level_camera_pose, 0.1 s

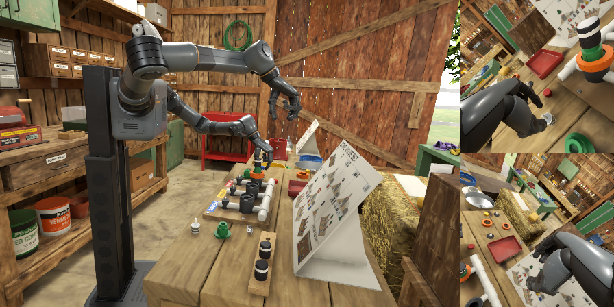R 187 95 927, 1 100 0, 98 -1 18, 39, tips 17 18 123, 26 75 124, 6 74 124, -13 40 67. L 175 368 1224, -1 100 0, -92 -1 40, 11, tips 17 -27 123, 25 -65 125, 6 -44 75, -13 -40 67. Base. Camera 431, 1 25 97, 100 -4 0
R547524482501600500598499518039t500500500i500500500m500500500r500500500 L544592556499600500408499540011t500500500i500500500m500500500r500500500 B500500500

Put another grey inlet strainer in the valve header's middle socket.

R547524482501600500598499518040r500499499 L544594556499600500408499540004t500495500i500505500
